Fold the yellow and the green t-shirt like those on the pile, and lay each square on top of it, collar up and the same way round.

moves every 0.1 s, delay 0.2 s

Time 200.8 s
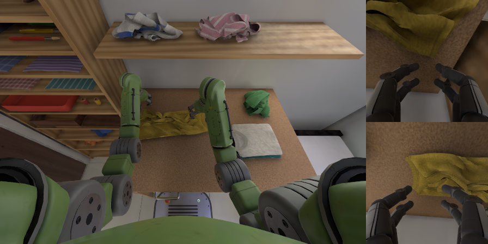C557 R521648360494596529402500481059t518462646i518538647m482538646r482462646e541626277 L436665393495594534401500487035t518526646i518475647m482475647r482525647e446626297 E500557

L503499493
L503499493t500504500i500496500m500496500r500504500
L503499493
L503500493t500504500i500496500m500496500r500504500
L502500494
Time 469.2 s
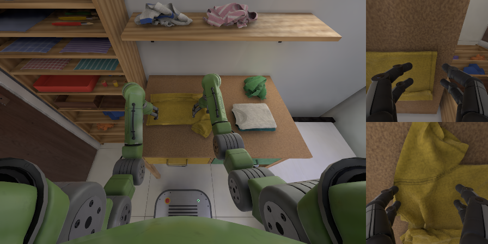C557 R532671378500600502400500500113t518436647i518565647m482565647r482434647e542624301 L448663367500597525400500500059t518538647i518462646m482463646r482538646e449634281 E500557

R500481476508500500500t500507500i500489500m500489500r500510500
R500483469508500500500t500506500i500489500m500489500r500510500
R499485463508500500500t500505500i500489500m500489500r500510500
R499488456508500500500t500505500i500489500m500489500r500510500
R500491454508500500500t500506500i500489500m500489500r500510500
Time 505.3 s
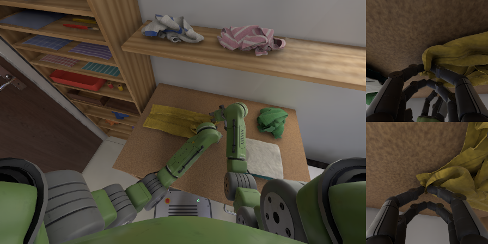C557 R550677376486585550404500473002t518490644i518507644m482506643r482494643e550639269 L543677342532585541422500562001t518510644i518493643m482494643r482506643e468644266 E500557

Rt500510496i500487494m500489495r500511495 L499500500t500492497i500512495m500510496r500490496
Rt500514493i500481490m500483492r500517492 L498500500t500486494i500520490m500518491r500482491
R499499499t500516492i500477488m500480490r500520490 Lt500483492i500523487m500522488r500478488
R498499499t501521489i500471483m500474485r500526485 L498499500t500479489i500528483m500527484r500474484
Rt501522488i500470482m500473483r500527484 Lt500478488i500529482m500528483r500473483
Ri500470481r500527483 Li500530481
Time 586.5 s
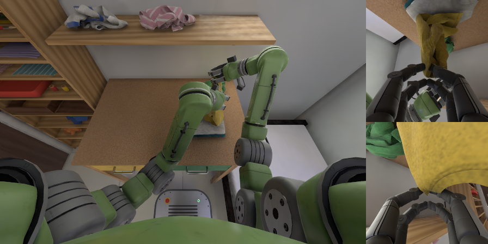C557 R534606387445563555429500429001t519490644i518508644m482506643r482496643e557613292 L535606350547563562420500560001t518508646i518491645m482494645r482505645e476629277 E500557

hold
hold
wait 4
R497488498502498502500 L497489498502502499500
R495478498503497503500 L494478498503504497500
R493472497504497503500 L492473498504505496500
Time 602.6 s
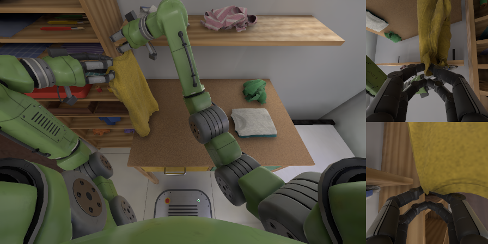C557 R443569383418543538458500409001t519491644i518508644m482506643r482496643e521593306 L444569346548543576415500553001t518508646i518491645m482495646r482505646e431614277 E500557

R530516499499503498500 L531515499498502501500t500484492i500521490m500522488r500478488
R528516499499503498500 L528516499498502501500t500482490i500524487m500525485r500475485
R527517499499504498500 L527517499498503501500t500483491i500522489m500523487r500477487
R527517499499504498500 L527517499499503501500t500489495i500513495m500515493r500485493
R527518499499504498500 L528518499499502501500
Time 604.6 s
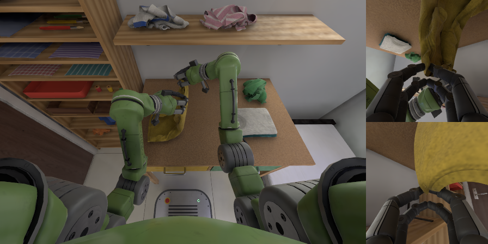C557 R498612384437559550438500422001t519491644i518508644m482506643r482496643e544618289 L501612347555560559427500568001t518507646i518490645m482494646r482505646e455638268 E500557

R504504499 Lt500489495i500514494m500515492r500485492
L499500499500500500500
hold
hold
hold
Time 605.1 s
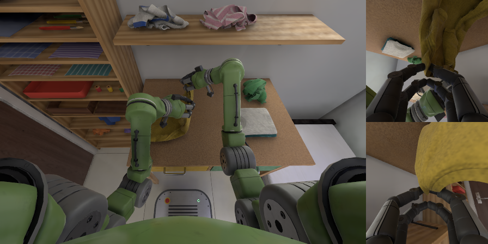C557 R502615384438561550437500422001t519491644i518508644m482506643r482496643e545619288 L504615347555561557428500569001t518507646i518490645m482495646r482505646e456638267 E500557

hold
hold
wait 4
R509509499499501498500 L510509499499501501500
R519518500498503497500 L520518500498502502500
R523523500498503497500 L524522500497503503500
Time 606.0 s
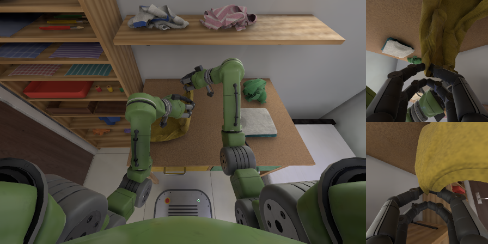C557 R503616384439562550437500423001t519491644i518508644m482506643r482496643e546619288 L506617347555562557428500570001t518507646i518490645m482495646r482505646e456639267 E500557

R523522499498503497500 L524522500497503503500t500486493i500518492m500519490r500481490
R522522499497503497500 L523522499498503503500t500487494i500516493m500517491r500483491
R521522499497503497500 L523522499498502503500
R521523500497502497500 L522522499498502503500t500485492i500520490m500521488r500479488
R522522500498502497500 L522523499497503502500t500487494i500516493m500517491r500483491
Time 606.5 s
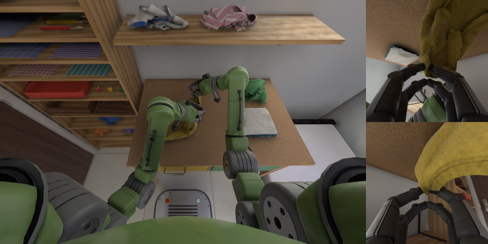C557 R515629384445567550432500426001t519491644i518508644m482506643r482496643e548622284 L518629347554567551432499573001t518507646i518490645m482495646r482505646e459640267 E500557

R522522500498503497500 L522522500497503502500t500485492i500520490m500521489r500479489
R521522500497504496500 L523522500498503503500t500487494i500516493m500517491r500483491
R521522500497504496500 L523522499498503503500t500485492i500520490m500521489r500479489
R521522499497503497500 L522522499498503503500t500482491i500523488m500524486r500476486
R521523499497503497500 L521522499498504503500t500480489i500526485m500527483r500473483
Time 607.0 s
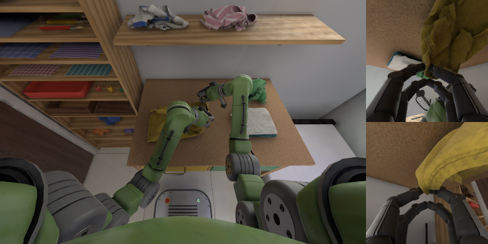C557 R527641385452572549429500430001t519491644i518508644m482506643r482496643e551625283 L531641348552573545436500576001t518507646i518490645m482495646r482505646e463641268 E500557

R521523500498503497500 L522523499498504502500t500478487i500530483m500530481r500470481
R521523500498504497500 L522523500498503502500t500476485i500532480m500533478r500467478
R521523500497504497500 L522523500498503503500
R520522500497504497500 L521523499497503503500
R520523500497504497500 L521522499497503503500
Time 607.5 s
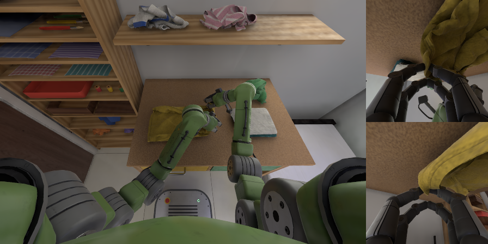C557 R538654385458577548425500434001t518491644i518508644m482506643r482496643e553628282 L543654348551577538440500580000t519507646i518490645m482495645r482505645e467641271 E500557

R520523500497505497500 L521523500498502503500
R521523500496505496500 L521523500498502504500
R520523500496505496500 L521523499498502504500
R518522500497505497500 L519521499498503503500
R511513499498503498500 L512513499498502502500
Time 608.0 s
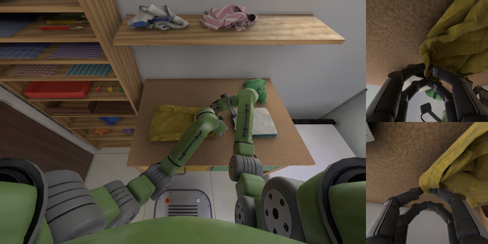C557 R549667386466582546420500441001t518491644i518508644m482506643r482496643e555629283 L554667348547582532444499583000t519507646i518490645m482495645r482505645e474639275 E500557

R503503499
L499499499t500478487i500529483m500529481r500470481
Lt500484492i500521490m500521488r500479488
R499499499 Lt500489495i500515494m500515493r500485493
hold
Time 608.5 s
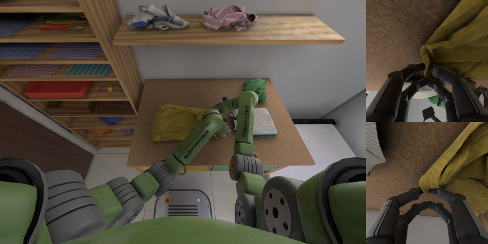C557 R553671386468584545418500443001t518491644i518508644m482506643r482496643e556630283 L557671348546584530445500584001t519507646i518490645m482495645r482505646e476638276 E500557

Lr500484492
R499499500 Lm500516492
hold
hold
hold
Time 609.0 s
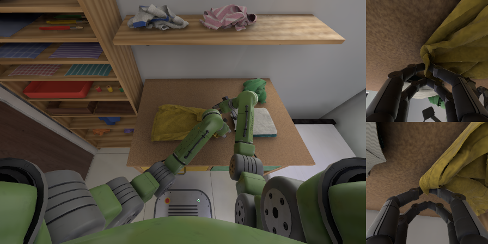C557 R552671386468584545418500443001t518491644i518508644m482506643r482496643e556630283 L557671348546584530445500584001t519507646i518490645m482495646r482505646e476638276 E500557

R499501499t500518491i500474485m500476486r500523486 L499501499t500491495i500513494m500513493r500487493
R499503499t500506497i500489494m500492495r500508496 L499503499t500501498i500503498m500501497r500499497
Rt500492501i500508501m500510502r500488502 Lt500512500i500491500m500487500r500513500
Rt500487502i500515503m500517503r500481504 L499501499t500515500i500487501m500483501r500517501
Rt500486502i500517503 Lt500513501i500486502
R500500499t500496501i500507502m500507502r500493502 Lt500502501i500497501m500496501r500504501
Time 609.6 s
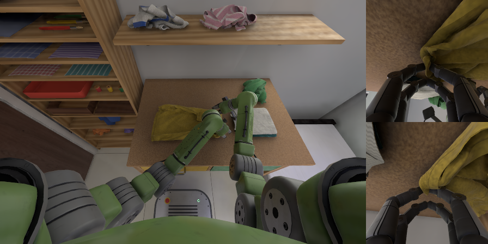C557 R552672386468584545418500443008t518486645i518511644m482510644r482491644e555630283 L557672348546584530445500584012t519514646i518487645m482489645r482511645e476638276 E500557

R501500500t500496500i500506500m500506500r500494500 L502499498t500503500i500496500m500495500r500505500
R502499501t500495500i500506500m500507500r500493500 L505499497t500506500i500494500m500493500r500507500
R502498500 Lt500506500
R501496500i500503500 L501496498
R502482501499500499500 L499482494501500499500
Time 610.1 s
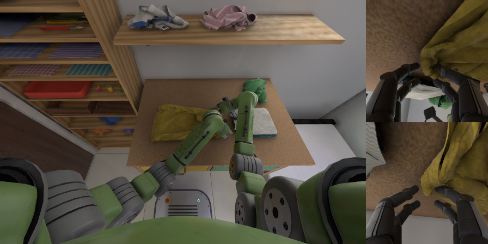C557 R553672386468584545418500443036t518474646i518526647m482525646r482474646e556630284 L559672347546584530446500584036t519526647i518475646m482475646r482525647e477638276 E500557

R503468502i500501500 L499468488t500501500i500499500m500499500r500501500
R502466501498499498500 L497466485501499499500
R501473500497497498500t500499500i500501500m500502500r500499500 L494471484501498499500t500502500i500498500m500499500r500502500
R500480500497496497500i500501500 L486477485500497499500t500501500m500499500
R499483500497494497500t500498500i500502500m500502500r500498500 L479479486500497500500t500502500i500498500m500498500r500502500
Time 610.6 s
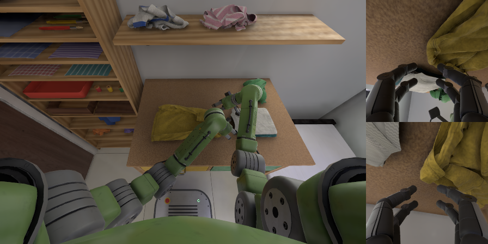C557 R555661387470585543419500442040t518472646i518528647m482528646r482472647e557625288 L558661343546583531445499583041t519528647i518472646m482472646r482528647e476637274 E500557

R498486498497493497500 L471481487499497500500
R498486498497493498500t500498500i500502500m500502500r500498500 L465483488499496500500t500502500i500498500m500498500r500502500
R498488497497494498500r500498500 L459485489500496500500
R498488497497494497500t500498500i500502500m500502500r500498500 L457486490500496500500t500502500i500498500m500498500r500502500
R498491497497494497500 L455489491500496501500t500501500
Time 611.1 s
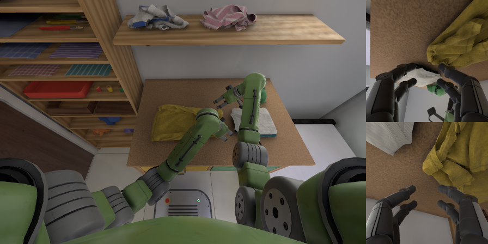C557 R555653387469589535426500433045t518469646i518530647m482531646r482470647e558619293 L545650336545582534439500580046t519531647i518469646m482470646r482531647e468639267 E500557

R498491497497493497500t500498500i500502500m500502500r500498500 L455491491500496501500t500502500i500498500m500498500r500502500
R498492497497494498500 L457493492499496501500t500501500
R498492497498494498500r500498500 L459495493499497501500t500501500m500498500
R499492497498495498500t500499500i500501500 L461496493499497501500
R499492496498496498500i500501500m500501500 L462497493t500501500i500499500r500501500
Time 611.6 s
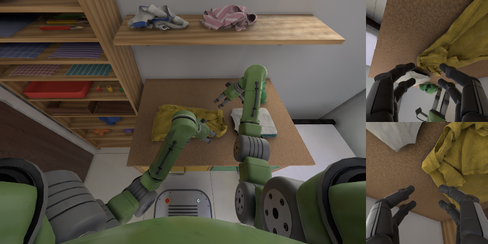C557 R554649385470592527433500425049t518467646i518533647m482533646r482467647e558614297 L522645332543582537434500575050t519533647i518467646m482468646r482533647e457641259 E500557

R499492496499496498500 L462498493
R499492496499496498500t500499500i500501500m500501500r500499500 L463498494500498501500t500501500i500499500m500499500r500501500
R499493496499496498500i500501500 L462498494
R498493496498497498500t500499500i500501500m500501500r500499500 L462498495499498501500t500501500i500499500m500499500r500501500
R498493496498497498500i500501500 L462498495
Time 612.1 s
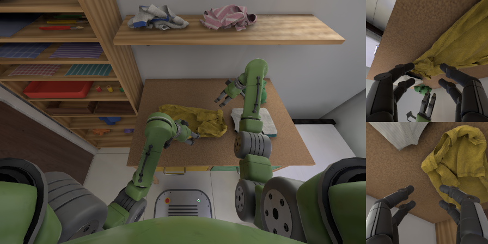C557 R554645384472593522440500420051t518466646i518534647m482534646r482466647e558611298 L502644329541583538432500573052t519534647i518466646m482466646r482534647e450641250 E500557

R499493496499496498500t500499500i500501500m500501500r500499500 L462498496499498501500t500501500i500499500m500499500r500501500
R499494495499496498500i500501500 L462498496r500501500
R499494495499496498500t500499500i500501500m500502500r500499500 L461499496499498501500t500501500i500499500m500499500r500501500
R500494495499496498500i500501500r500499500 L461499497i500499500r500501500
R500495495499497498500t500499500i500501500r500499500 L461499497500498501500t500501500i500498500m500499500r500501500
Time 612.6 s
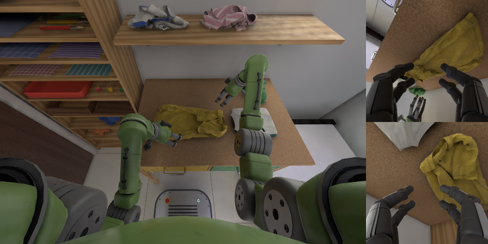C557 R553642382474595518445500416053t518465646i518535647m482534646r482465646e557608299 L482643327539584538430500571054t519535647i518465646m482465646r482535646e449639243 E500557

R499495494498497498500i500501500r500499500 L461499498i500499500r500501500
R499495494498496498500t500499500i500502500r500499500 L461499498499498501500t500501500i500499500m500498500r500501500
R499496495499496498500r500499500 L460500499m500499500r500501500
R500497495499496498500t500499500m500501500r500499500 L460500499499498502500t500501500i500499500m500499500r500501500e502496508
R500497494499496498500r500499500 L460499500r500501500e501494510
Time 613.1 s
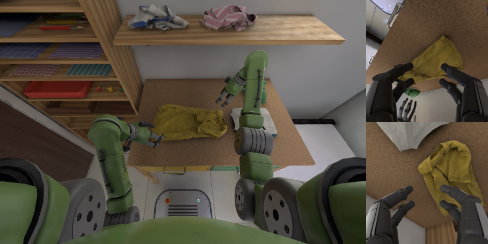C557 R553640379476596514451500413056t518464646i518536647m482536646r482464646e557606299 L462643326538584538428501569056t519536647i518464646m482464646r482536646e451636242 E500557

R499497494499497499500e499499501 L462499500500498501500
R499499496499498499500 L476500500
hold
R500499499 L499499499
hold
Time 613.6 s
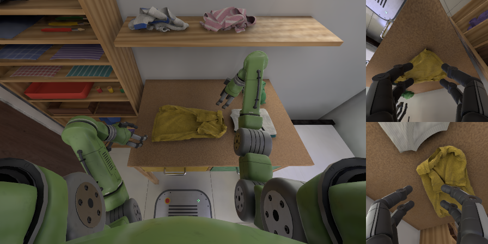C557 R553641377478597511456500410057t518463646i518537647m482536646r482464646e556607299 L445645326536585539426500568057t519537647i518464646m482464646r482536646e451635245 E500557

hold
hold
L501500500
hold
hold
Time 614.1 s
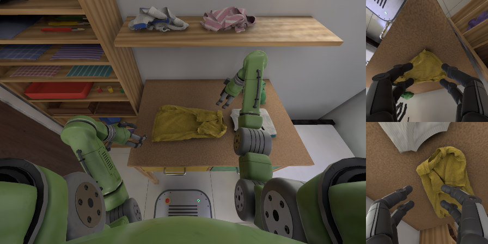C557 R553641377478597511456500410057t518463646i518537647m482536646r482464646e556607299 L445645326535585539426500567057t519537647i518464646m482464646r482536646e451635245 E500557

L500499499
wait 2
R500500499500507500500 L500500504499495500500
R499500499501513500500 L499502510498490501500
R499501499501516500500 L500502512497487501500
R499500499501516501500 L500502512498487500500
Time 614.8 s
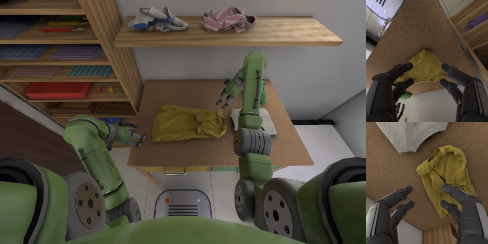C557 R553641377479597513447500415057t518463646i518537647m482536646r482464646e556608298 L445645329532586540422500562057t519537647i518464646m482464646r482536646e450636247 E500557

R499501499501517501500 L501502512498487500500
R499501499501516500500t500499500r500499500 L501502512498488501500t500501500i500499500m500499500r500501500
R498501499500516500500 L501502512498488501500
R498501499500516500500 L501502512498487501500
R498501500501516500500 L502502512498487501500
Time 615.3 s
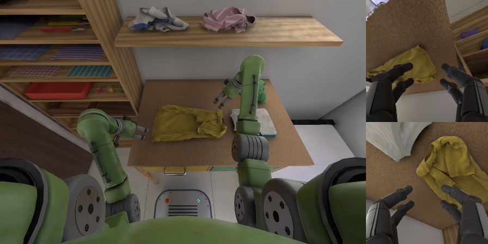C557 R553642378483597520425501434058t518463646i518537647m482537646r482463646e554611294 L445646336522588542410502543058t519537646i518463646m482463646r482537646e449637250 E500557

R497502500501516500500 L502501512498487500500
R497501499501516500500 L502501512498487500500
R497501499501517500500 L502501512498488501500
R497501499501516501500 L503502512498488501500
R497501500501516501500i500501500m500501500 L503501512498487500500
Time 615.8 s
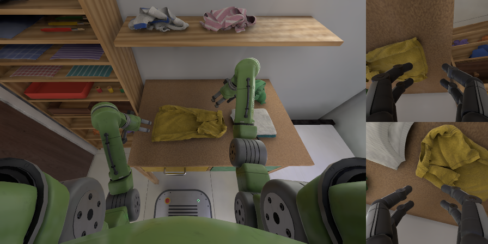C557 R552643378490596526408501460058t518463646i518537647m482537646r482463646e552612291 L446648343511590542402503520059t519537646i518463646m482463646r482537646e448637255 E500557

R497502500500516500500 L503501512498487500500
R496502500500516500500 L503501512498488501500
R496502499501516500500 L503502512498488501500
R496501499501516500500 L504501512498487501500
R496501500501516500500 L504501512498487500500
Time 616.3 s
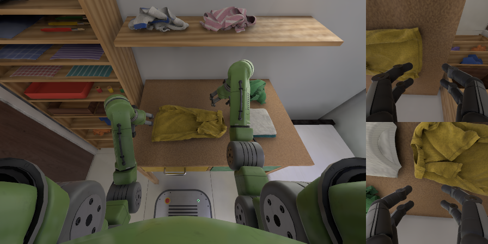C557 R550644378497596528401501489059t518463646i518537646m482537646r482463646e550613289 L447649350500592539400502497059t519537646i518463646m482463646r482537646e449635262 E500557

R496502500501516500500 L504501512498488500500
R496502500501516500500 L504501512498488500500
R496502500500516501500r500499500 L504501512498487500500t500501500i500499500m500499500r500501500
R496502500499515503500 L503501513498487498500
R496502500498514506500 L503501513498488495500t500501500i500498500m500498500r500502500
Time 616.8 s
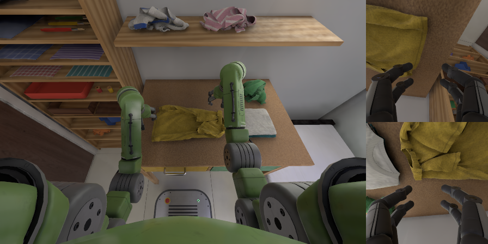C557 R548645379505596529402500518059t518463646i518537646m482537646r482463646e547613289 L449650356491594534404501473059t519538646i518463646m482463646r482537646e451632270 E500557

R496501500498514508500 L504500512498488493500
R496502500498513509500 L504500512499487492500t500501500
R495502499497513509500 L504500512499487492500
R495502499497513509500 L505501511499488492500t500501500r500501500
R494502499497513510500 L505501512499487491500
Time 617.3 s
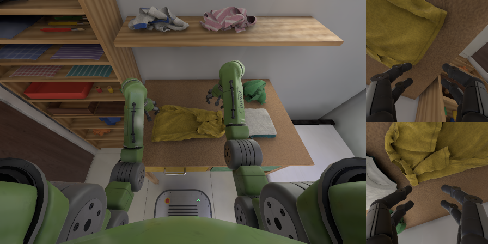C557 R546647379499597524410489543059t518463646i518537646m482537646r482462646e548610291 L451651363495596528413510451062t519539646i518461646m482461646r482539646e451628278 E500557

R494503498497513510500 L505501512499487491500t500501500i500499500m500499500
R493502498498513509500 L506500512498488492500
R492503498498513509500 L506500512499487492500t500501500m500498500r500501500
R492503498497513510500 L506500512499487491500i500499500
R492503498497513510500 L507501511499487491500t500501500i500499500r500501500
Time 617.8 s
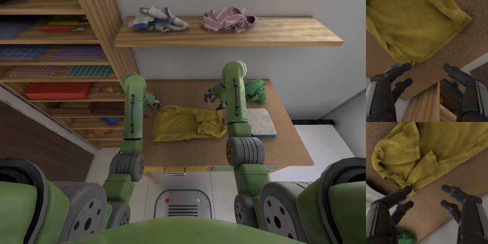C557 R542648379488597521426477564059t518463646i518537646m482537646r482462646e549608291 L454652370504597525429520432063t519540646i518461646m482460646r482539646e450624284 E500557

R491502498497513509500 L507500512499488491500
R491504498497513509500 L507501511499488492500t500501500i500498500r500501500
R490503498498513509500 L507500511499487492500
R490504497498513509500e501505498 L508500511499487491500t500501500m500499500r500502500
R489503497497512510500e501505498 L508500512498487491500
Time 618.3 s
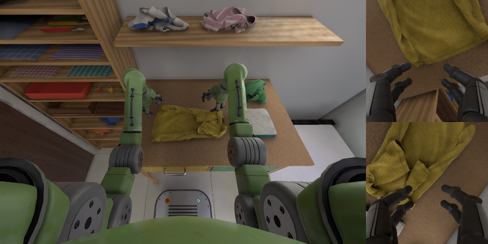C557 R537650378476595520449470581059t518463646i518537646m482537646r482462646e550607290 L458653377513596524451528417066t519541646i518459646m482459646r482540646e450621290 E500557

R489504497497512510500 L508501512498487492500t500501500
R489503497497513510500 L508500512499487492500
R489504497497513509500 L509501511499488491500t500501500i500499500m500499500
R489504497498513509500 L509500511499488491500
R488504496498513509500 L509500511499487492500t500501500m500498500r500501500
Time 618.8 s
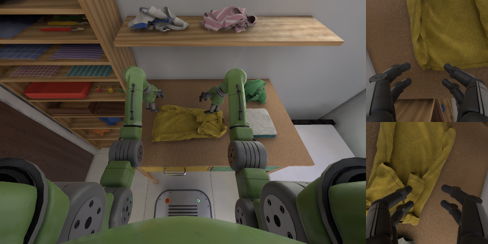C557 R531652377465591522474468591059t518463646i518537646m482537646r482462646e550609287 L463653384522594525477530408068t519542646i518458646m482459646r482542646e449618294 E500557

R488504496497513510500 L509500511499487492500
R489503497497512509500 L509500510499488492500
R493502498499508506500 L506500506500492495500
hold
hold
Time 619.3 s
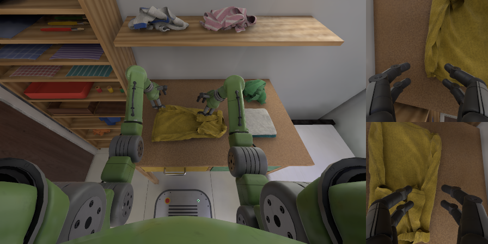C557 R525654376457586526499470596059t518463646i518537646m482537646r482462646e549612283 L467654390529592528500529404069t519543646i518458646m482457646r482542646e449617297 E500557

Le499494501
R500500499
hold
R500501498499500500500i500499500m500499500r500501500
R497506496497500500500t500501500
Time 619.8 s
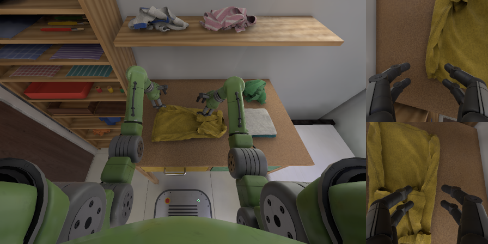C557 R525654376456586527499470595059t518463646i518537646m482537646r482462646e549612283 L467653390529591529501530405069t519543646i518458646m482457646r482542646e449616297 E500557

R495512493496500500500t500502500i500498500m500498500r500502500
R494516493495500500500t500503500i500495500m500495500r500505500
R495517494494500500500t500502500i500498500m500498500r500502500
R497517495494500500500t500503500i500496500m500496500r500504500
R498517496495500500500t500501500i500501500m500500501r500501500
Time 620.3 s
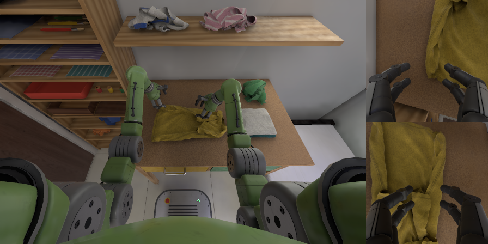C557 R523661374456588520499478598053t518465646i518534647m482534646r482466646e549612284 L467653390529591529501530405069t519543646i518458646m482457646r482542646e449616297 E500557

R499517498497500500500i500501500 L500499499
R500517499i500501500m500501500r500499500
R500517498
R500516498
R500510499
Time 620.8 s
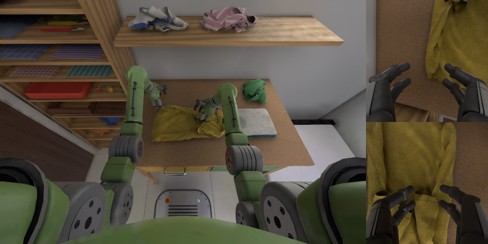C557 R522671373456589515499483599052t518466646i518534647m482534647r482466646e549615286 L467653390529591529501530405069t519543646i518458646m482457646r482542646e449616297 E500557

hold
hold
Rt500502500i500497500m500497500r500503500
Rt500503500i500495500m500495500r500505500
Rt500510498i500486497m500486497r500514497
Rt500502500i500497500m500497500r500503500
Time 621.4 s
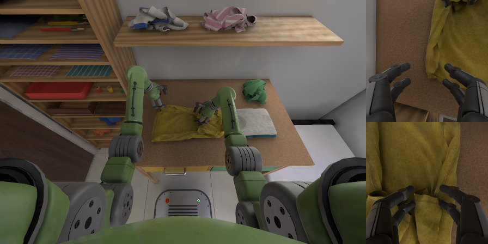C557 R522673373456589515499483599048t518468646i518532647m482532647r482468646e549616286 L467653390529591529501530405069t519543646i518458646m482457646r482542646e449616297 E500557

R500500499t500507499i500490498m500490498r500509498
Rt500500501i500502501m500503501r500497501
Rt500502500i500497500m500497500r500503500
Rt500500501i500501501m500501501r500499501
Rt500501500i500498500m500498500r500502500
Rt500506499i500491498m500491498r500508498
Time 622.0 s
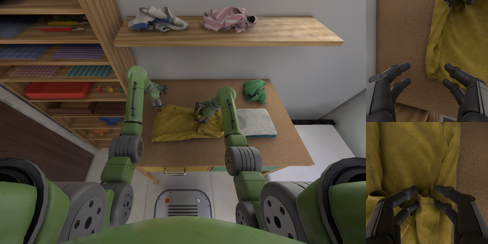C557 R522674373456589515499483599033t518474646i518523646m482524646r482476646e549616286 L467653390529591529501530405069t519543646i518458646m482457646r482542646e449616297 E500557

Rt500501500i500499500m500499500r500501500
Rt500505499i500493499m500493499r500507499
Rt500499501i500503502m500503502r500497502
Rt500505499i500493499m500493499r500507499
Rt500500501i500503501m500503501r500498501
Rt500503500i500495499m500495499r500505499
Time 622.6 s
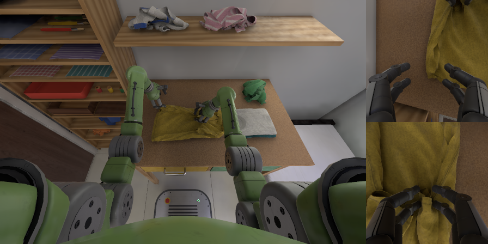C557 R522674373456589515499483599023t518479646i518518646m482518646r482480646e549616286 L467653390529591529501530405069t519543646i518458646m482457646r482542646e449616297 E500557

Rt500509498i500487496m500487496r500513496
Rt500500501i500501501m500501501r500499501
Rt500505499i500495499m500494499r500506499
Rt500499501i500504502m500503502r500497502
Rt500501500i500499500m500499500r500501500
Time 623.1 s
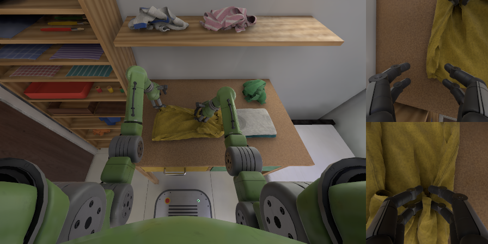C557 R522674373456589515499483599010t518485646i518512645m482512645r482487645e549616286 L467653390529591529501530405069t519543646i518458646m482457646r482542646e449616297 E500557

Rt500505499i500493498m500493498r500507498
Rt500503501i500499501m500499501r500503501
Rt500499501i500502501m500501501r500499501
Rt500507498i500491497m500489496r500511496
Rt500502500i500500501m500499500r500501500
Rt500503501i500499502m500498501r500503501
